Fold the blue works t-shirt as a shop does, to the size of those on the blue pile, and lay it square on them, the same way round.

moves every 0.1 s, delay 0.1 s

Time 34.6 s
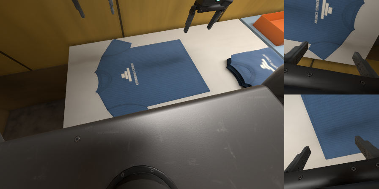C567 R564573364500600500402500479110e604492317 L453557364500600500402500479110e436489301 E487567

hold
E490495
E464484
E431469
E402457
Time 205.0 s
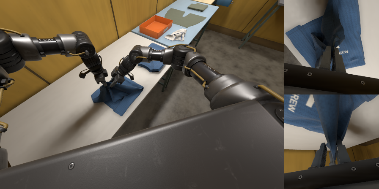C560 R442636348432571482526500403026e547575342 L434634346500600500471500596007e395540307 E485560

R506491504
R508488505
R511485505500500500504
R514485503
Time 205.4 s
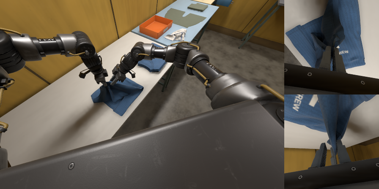C560 R445632350432571482526500403026e551572344 L434634346500600500471500596007e395540307 E485560

R516488500501499499507
R518493496502497497500
R520498491504495495500e510486504
R523501487505493493500
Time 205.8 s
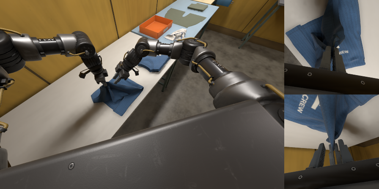C560 R453629349435574482529502404033e557568345 L434634346500600500471500596007e395540307 E485560

R526502484505492491505
R527503483505492491500
R525503484506492491503
R521505485506492490500
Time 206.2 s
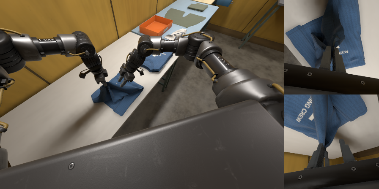C560 R463630342447583481540505408041e560563346 L434634346500600500471500596007e395540307 E485560

R515506485506491490500
R511509483506491490500
R508512481506491491504
R505515478506491490500
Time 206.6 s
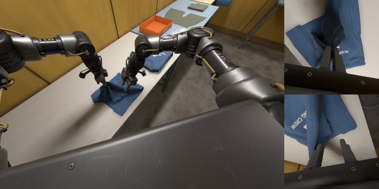C560 R468633335461591483552507415045e556559346 L434634346500600500471500596007e395540307 E485560

R503518476507491490500
R500519474507491490500
R497520475506491490505
R495520477506491490500
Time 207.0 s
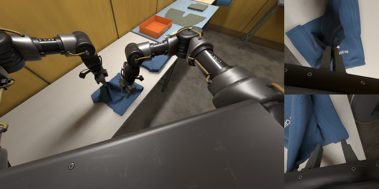C560 R468641325476596488563506423050e542560345 L434634346500600500471500596007e395540307 E485560

R494519480506492491500
R493518482505493492500
R492518483505494493503
R491518483504495494500
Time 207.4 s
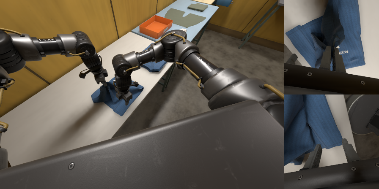C560 R466649318489599493572503430053e527562341 L434634346500600500471500596007e395540307 E485560

R489517483504495495500e469505486
R489518484504495495500
R491518486503495495500
R493520488503496495500
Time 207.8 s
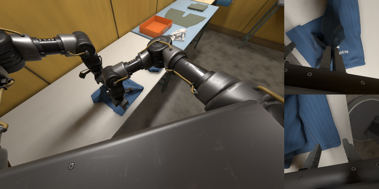C560 R461657311497600498577501436053e515565335 L434634346500600500471500596007e395540307 E485560

R495521491503497496503
R495520494
R497520496
R498517497
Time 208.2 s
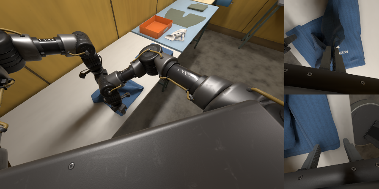C560 R459664308501600500578500438056e509569331 L434634346500600500471500596007e395540307 E485560

R499514498
R499510499
R499507500
hold
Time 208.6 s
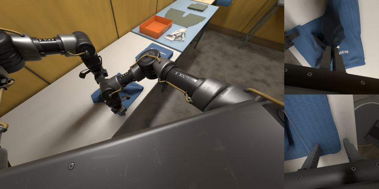C560 R459670308500600500578500438056e508574328 L434634346500600500471500596007e395540307 E485560

hold
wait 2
R500502500
R500503500
R500504500
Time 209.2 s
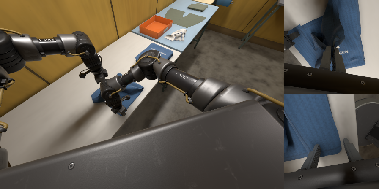C560 R459671308500600500578500438056e508574328 L434634346500600500471500596007e395540307 E485560

R500503500500500500494
R499503501
R498503502499500500489
R498503501
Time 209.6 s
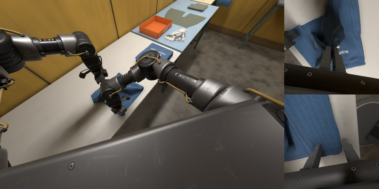C560 R458671309500600501578501438044e508574328 L434634346500600500471500596007e395540307 E485560

R499503501500500499490
R498503502
R498503502499500499497
R498503502
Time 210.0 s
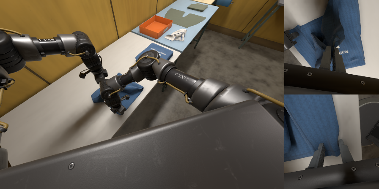C560 R457671309500600500578500438031e508574328 L434634346500600500471500596007e395540307 E485560

R498503502500500500493
R498503502
R498503501500500499495
R498503502
